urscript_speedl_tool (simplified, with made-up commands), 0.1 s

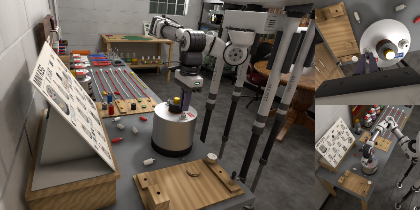R 118 311 649, 0 100 -1, -38 1 93, 11. Base. Camera 518, 3 43 90, 100 -7 0

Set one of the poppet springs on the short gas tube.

speedl(in_tool([-0.005, 0.000, 0.015, 0.00, 0.00, 0.00]), a=5)
rq_move(233)
set_base([0.000, 0.000, 0.00])
